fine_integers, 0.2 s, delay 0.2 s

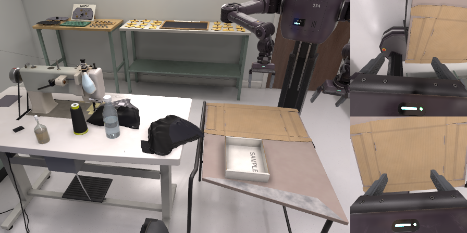R 496 -83 900, 21 10 -97, 45 -89 0, 100. L 489 234 899, -25 -27 -93, 47 -87 13, 110. Base. Camera 1809 280 1528, -69 -48 -54, -57 82 0
49624,-8343,90035,-29855,-7039,-3578,10000,48857,23384,89888,28164,6687,-4534,11000,0,0,0

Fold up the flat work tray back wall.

49597,-8361,87153,-29863,-7039,-3576,10000,48839,23327,87020,28168,6685,-4534,11000,1,-26,1
